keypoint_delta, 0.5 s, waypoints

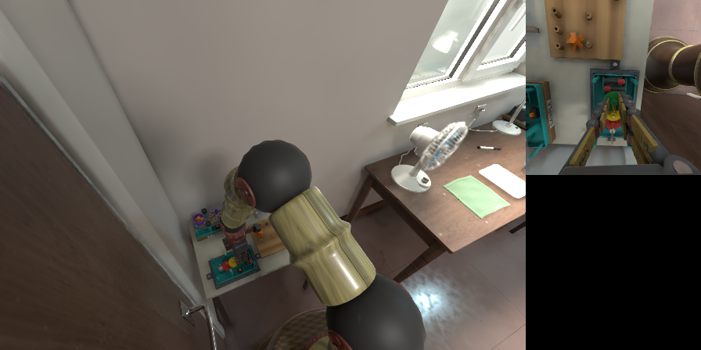R -90 905 379, 1 100 0, 47 0 -88, 21. Camera 977, 0 74 67, 100 0 0

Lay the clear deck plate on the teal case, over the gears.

R505438514480500536518500465
